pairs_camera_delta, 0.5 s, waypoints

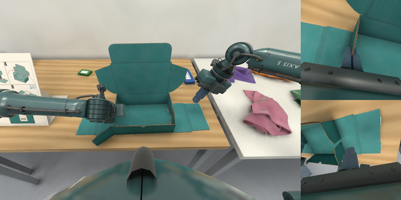R 187 -3 508, -36 65 66, 93 23 28, 0. L -154 53 560, -2 12 99, 100 -3 3, 2. Base. Head -3 47. Camera 481, 0 -69 -72

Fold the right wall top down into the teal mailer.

R: position x=+84 y=+43 z=+50 rotation rx=-0.4 ry=-4.6 rz=+3.7 | L: position x=-2 y=+3 z=+4 rotation rx=-0.7 ry=+2.7 rz=-2.4 grip=-2 | base forward=+0 left=+0 turn_left=+0.0 | head pan=-0.1 tilt=-0.1
